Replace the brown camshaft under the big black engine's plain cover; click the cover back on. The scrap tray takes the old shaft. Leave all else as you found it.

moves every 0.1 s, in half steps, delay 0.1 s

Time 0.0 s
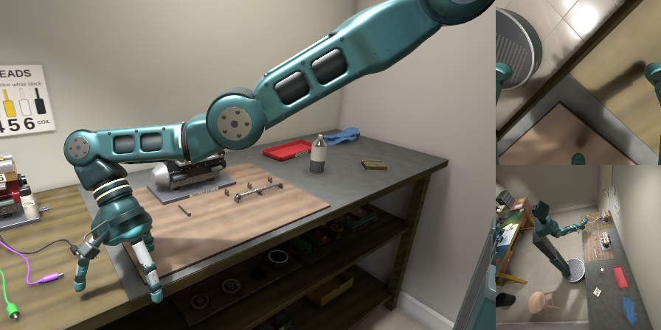C522 R444604365500600500423500563148t500416653i573542653m427542653e494530372

hold
R497498500502496501500
R492496504502490504500
R482490507505478506500
R474484508507466511500
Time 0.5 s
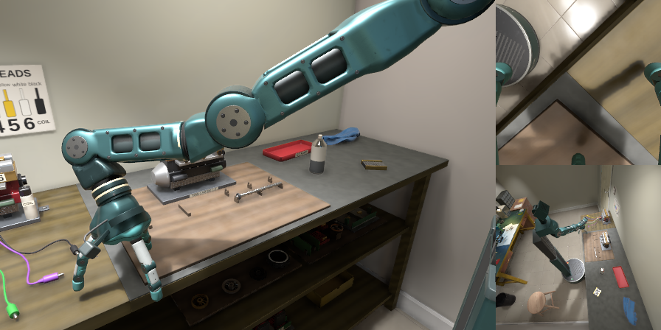C522 R443603365498600501419498559148t500416653i573542653m427542653e494529372

R465474506509454515500t500506500i495497500m505497500
R461468505509444515500t500512500i490494500m510494500
R459464501509438515500i490494500m510494500
R460462497507436511500t500509500i491495500m509495500
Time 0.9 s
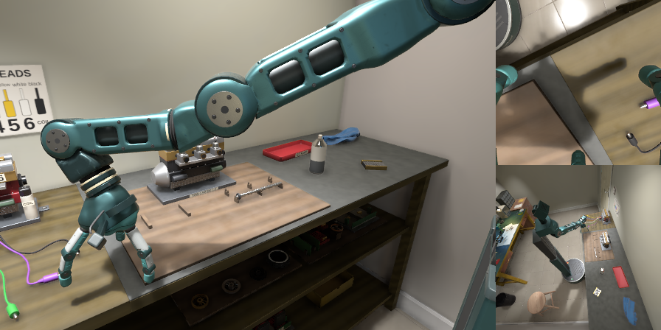C522 R435598367487599504405486527135t500424653i566538653m434538653e490524369

R465460490505436509500t500506500i491495500m509495500
R467456484504436508500t500505500i491495500m509495500
R472460481502436504500t500505500i491495500m509495500
R474456478500436503500t500507500i491495500m509495500
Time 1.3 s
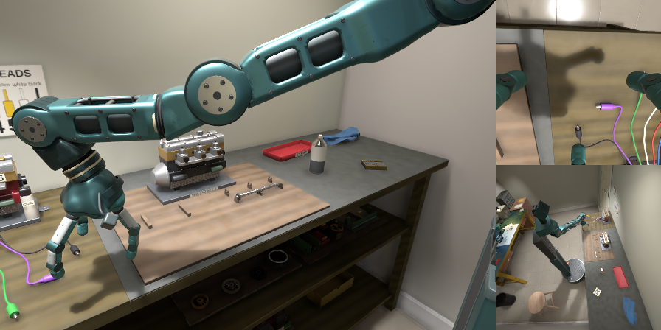C522 R427589364479598500404480480114t500432653i555532653m445532653e488518365

R481458475499436502500t500508500i490495500m510494500
R484460472499436502500t500508500i490494500m510494500
R486458472498436499500t500508500i490494500m510494500
R490458470498436496500t500508500i490494500m510494500
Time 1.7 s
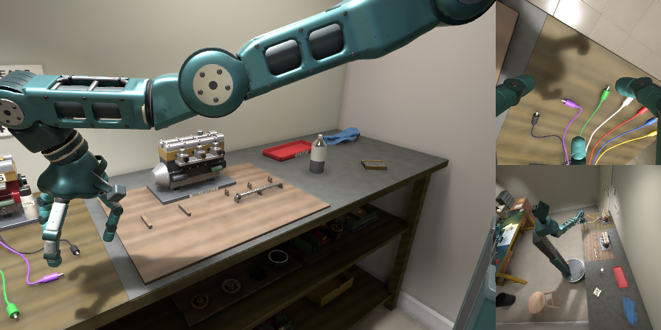C522 R423580359481598489424479439091t500441653i544526653m456526653e486514361

R494458468497436498500t500508500i490494500m510494500
R498460470495436496500t500508500i489494500m511494500
R502460471496436495500t500511500i489494500m511494500
R504458472495436496500t500512500i490494500m506496500
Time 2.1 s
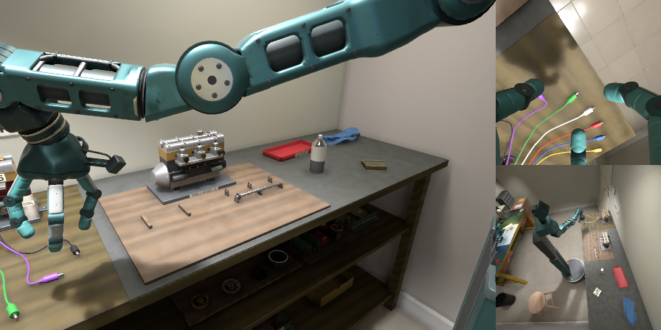C522 R422572352491598480459478411066t500451653i533519653m467519653e486512358

R508462473495436496500t500512500i495497500m505497500
R511464476497436498500t500513500i497498500m504498500
R514464478497434498500t500504499i494497498m506496498
R515466481497434500500t500514496i482489492m519489492
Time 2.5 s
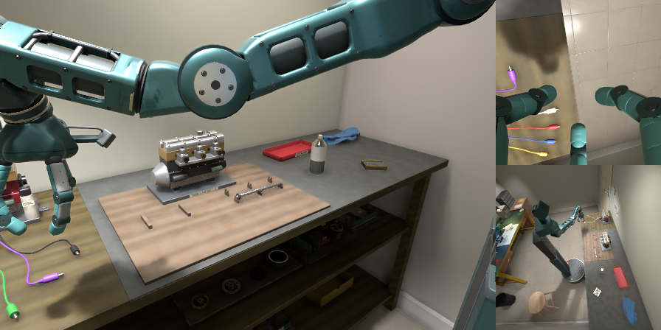C522 R424563347504597476503476403046t500466653i526515653m474515653e487513355

R514468485497436500500t500504500i500500499m501500500
R515470487499436502500t500510498i492496497m508495497
R515468491499436504500t500498502i510506504m491505504
R518472493501436506500
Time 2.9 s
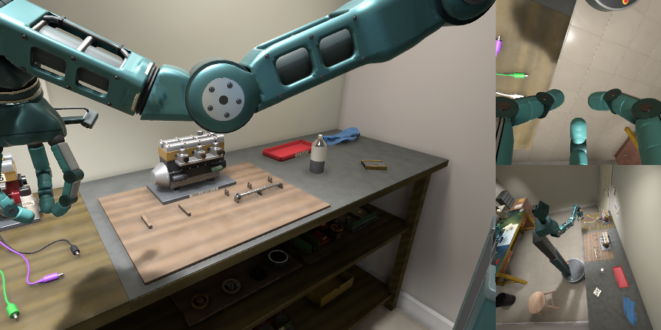C522 R428556343513597479547476415027t500475651i517510650m483510650e489518353

R517472498503436510500
R517474498504436511500m496502501
R514474501506436515500
R514474501508438516500
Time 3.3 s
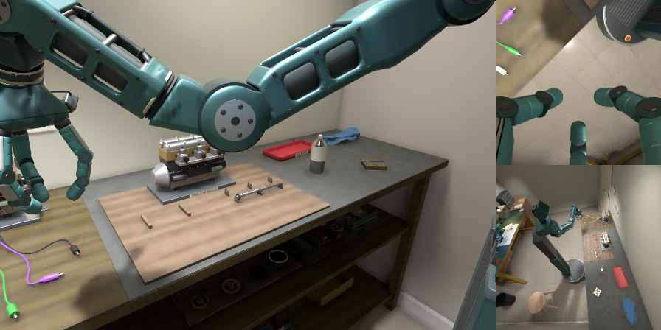C522 R431550343514598489582482446040t500472653i525514653m476514653e492524352

R513478503508444516500
R512480501508450516500
R509484502506462515500
R506488502504476511500
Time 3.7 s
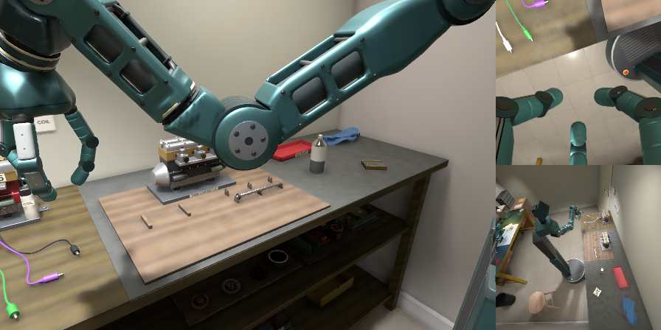C522 R433546344504600498598496481040t500472653i525514653m475514653e496530352

R503494502504488505500
hold
hold
R500500500498500499500 B500500499
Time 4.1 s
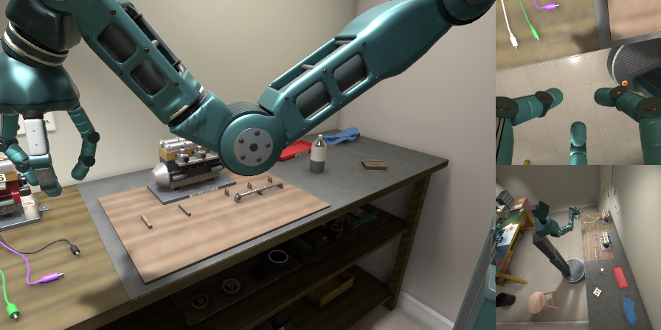C522 R434545344500600501599500489040t500472653i525514653m475514653e498532353

B501500494
B502500483
B503500470
R499500504 B503500459
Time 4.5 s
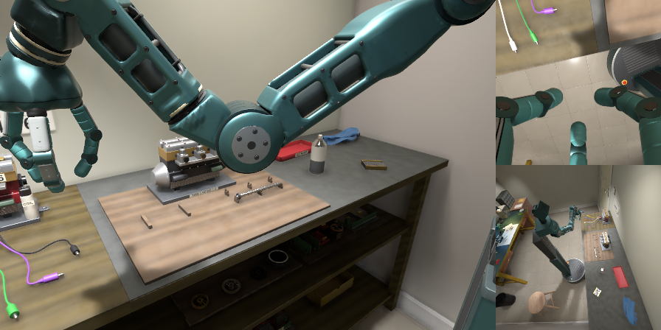C522 R433545348500600500599500486041t500472653i525514653m475514653e497532355

B504500450
B506500441
R501500503 B507500433
B507500427
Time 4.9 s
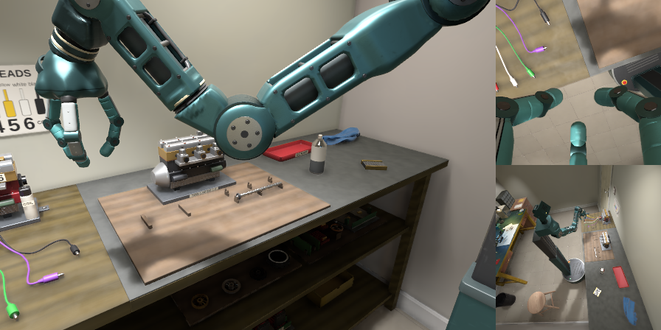C522 R432545373500600500596500471041t500472653i525514653m475514653e497532368

B507499422
B508499420
B508499419
B507499420
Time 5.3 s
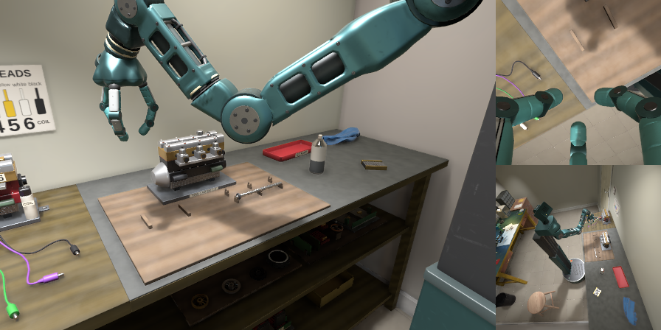C522 R438545409500600500587499450041t500472653i525514653m475514653e499532389

B507499422
B507499426
B507499432
B506500439
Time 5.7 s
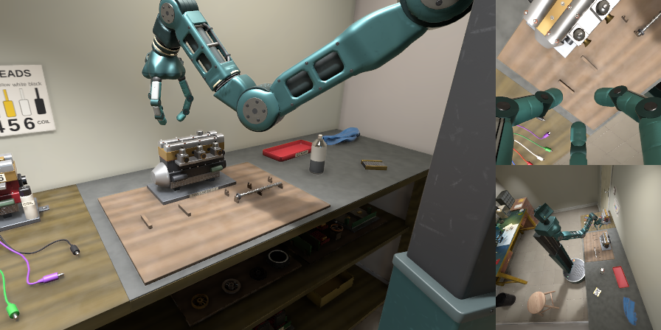C522 R451545442500600499573499432041t500472653i525514653m475514653e507532408

B505500448
B504500458
R500498496 B503500468
B502500480
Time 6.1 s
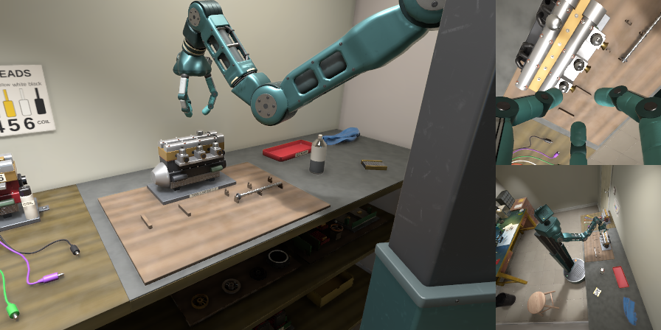C522 R464545461500600499563499422041t500472653i525514653m475514653e515532421

R497500496 B501500491
hold
R498500498
hold
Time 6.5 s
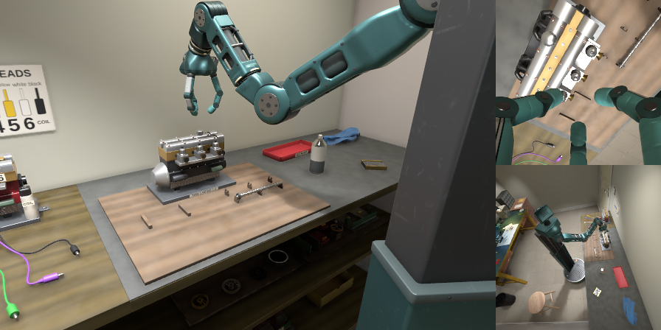C522 R466545464500600499561499421041t500472653i525514653m475514653e517532423

hold
hold
E501500
E514500
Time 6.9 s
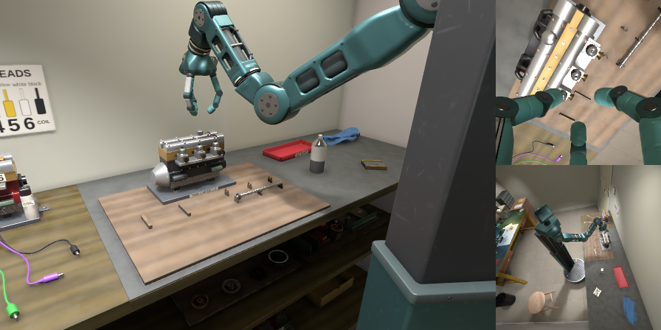C522 R466545464500600500561499421041t500472653i525514653m475514653e516532423

E539499
E572499
E605498
E631498
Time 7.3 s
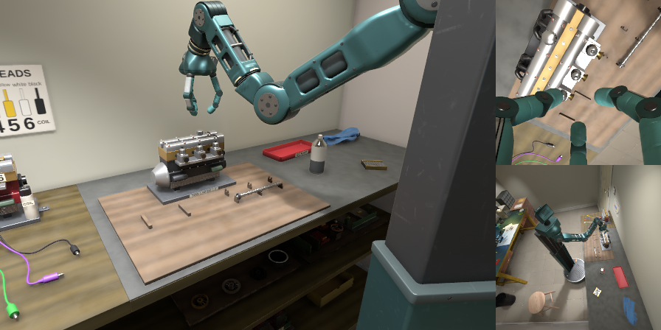C522 R466545464500600500561499421041t500472653i525514653m475514653e516532423

E647498
E650498
E641497
E621498
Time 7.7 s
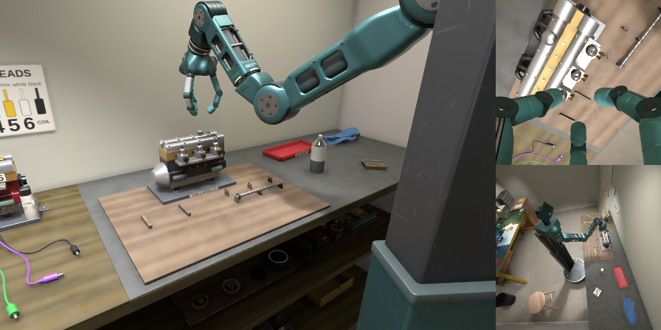C522 R466545464500600500561499421041t500472653i525514653m475514653e516532423

E592498
E556499
hold
hold
